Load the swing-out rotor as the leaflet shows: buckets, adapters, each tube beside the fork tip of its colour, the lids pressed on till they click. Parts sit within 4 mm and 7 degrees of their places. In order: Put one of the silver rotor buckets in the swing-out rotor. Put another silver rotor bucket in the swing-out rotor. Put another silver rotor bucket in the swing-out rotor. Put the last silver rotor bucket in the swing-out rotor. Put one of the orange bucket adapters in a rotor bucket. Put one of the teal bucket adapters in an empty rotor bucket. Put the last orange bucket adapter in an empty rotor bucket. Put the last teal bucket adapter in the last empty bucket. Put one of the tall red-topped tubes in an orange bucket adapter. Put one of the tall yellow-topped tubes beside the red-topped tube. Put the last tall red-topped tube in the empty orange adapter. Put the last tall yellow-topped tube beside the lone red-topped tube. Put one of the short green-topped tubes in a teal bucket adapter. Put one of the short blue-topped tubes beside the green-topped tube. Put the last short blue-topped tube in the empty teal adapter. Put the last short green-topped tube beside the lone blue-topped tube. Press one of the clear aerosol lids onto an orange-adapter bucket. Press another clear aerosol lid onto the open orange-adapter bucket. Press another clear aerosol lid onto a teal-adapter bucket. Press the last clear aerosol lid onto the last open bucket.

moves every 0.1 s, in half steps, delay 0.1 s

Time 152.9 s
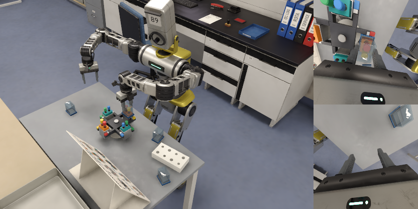C540 R398761615500600500406500465068e410714685 L462766561500600500574500568040e513696512

R428544436500472500500 L500506500500500500516
R424546434500470500500
R424546432500470502500 L500496500
R424544434500472502500 L500474500
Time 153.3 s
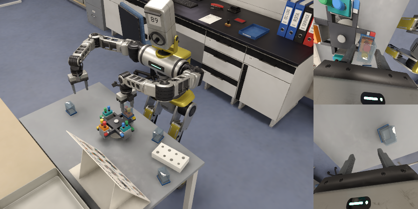C540 R382770600501600500416501445068e402716670 L462767561500600500574500568056e513696512

R428542438500474502500 L502448498
R442534450498478502500 L518436484500502500500e530464492
R460524466498484502500 L538438470500506500500e552464480
R480510482 L560464454500508500500
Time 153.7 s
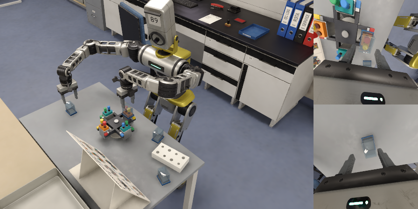C540 R370778590500600500426500433068e398720656 L466754558499600500575501566056e519689510

R494502494500498500500 L576492442500508498500
L584504436500508498500
R500500500 L584506434500508500500
L584508434500508500500
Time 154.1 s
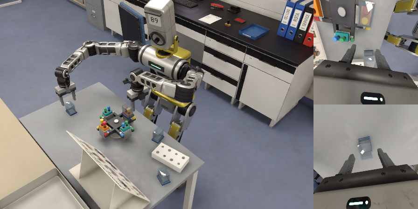C540 R369778589501600500427500432068e398720655 L481753547499600500579501562056e534690503

L584508434500508498500e614518480
L584508434500508498500e616518492
L584506436500510498500
L584506436500508498500
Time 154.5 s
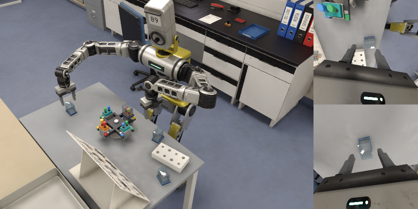C540 R369778589500600500427500432068e398720655 L502755531500600500583500556056e567696499

L582506434500508500500
L582506434498508500500
L584506434498508498500
L584506434500508498500
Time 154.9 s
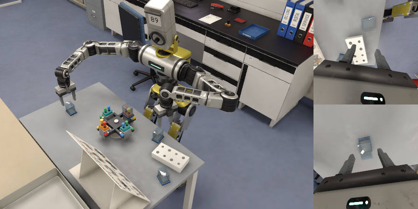C540 R369778589500600500427500432068e398720655 L520757517499600500586501551056e592705505

L582506434500508498500
L580504436498508498500
L576504440498508500500
L560504450500506500500
